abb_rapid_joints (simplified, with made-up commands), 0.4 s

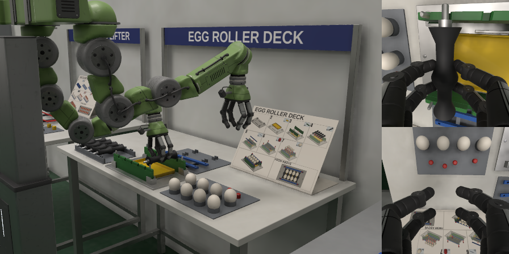R joints 17 14 80 24 106 163 0, 556 -340 1111, 0 0 -100, 0 100 0, 30, tips 18 -23 146, 18 23 147, -18 23 147, -18 -23 147. L joints -24 4 22 93 137 146 60, 448 -38 938, -1 -28 -96, 3 96 -28, 21, tips 19 17 146, 18 -20 146, -18 -18 146, -18 17 145. Torso joints 782. Base. Camera -535 -1260 1434, 67 71 -23, 73 -68 0
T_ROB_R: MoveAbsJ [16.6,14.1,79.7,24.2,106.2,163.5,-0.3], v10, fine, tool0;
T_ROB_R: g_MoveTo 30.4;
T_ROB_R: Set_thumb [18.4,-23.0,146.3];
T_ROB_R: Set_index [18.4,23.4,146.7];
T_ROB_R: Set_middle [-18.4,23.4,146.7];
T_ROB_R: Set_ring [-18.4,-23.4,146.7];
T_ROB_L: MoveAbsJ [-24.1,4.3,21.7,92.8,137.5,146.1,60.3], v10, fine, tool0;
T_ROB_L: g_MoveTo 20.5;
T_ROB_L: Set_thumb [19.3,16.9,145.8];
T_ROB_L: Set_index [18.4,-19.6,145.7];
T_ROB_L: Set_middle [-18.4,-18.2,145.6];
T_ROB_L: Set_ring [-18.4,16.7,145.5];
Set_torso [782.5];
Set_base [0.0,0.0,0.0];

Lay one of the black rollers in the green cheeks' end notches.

T_ROB_R: MoveAbsJ [16.6,14.2,79.6,24.2,106.3,163.5,-0.4], v10, fine, tool0;
T_ROB_R: g_MoveTo 31.0;
T_ROB_R: Set_thumb [18.4,-23.0,146.0];
T_ROB_R: Set_index [18.4,23.9,146.9];
T_ROB_R: Set_middle [-18.4,23.9,146.9];
T_ROB_R: Set_ring [-18.4,-23.9,146.9];
T_ROB_L: MoveAbsJ [-24.3,4.6,20.5,93.4,139.9,143.8,62.3], v20, fine, tool0;
T_ROB_L: g_MoveTo 5.8;
T_ROB_L: Set_thumb [18.7,-1.6,137.8];
T_ROB_L: Set_index [18.4,8.2,132.9];
T_ROB_L: Set_middle [-18.4,8.8,133.6];
T_ROB_L: Set_ring [-18.4,-8.3,134.5];
Set_base [0.1,0.2,0.0];
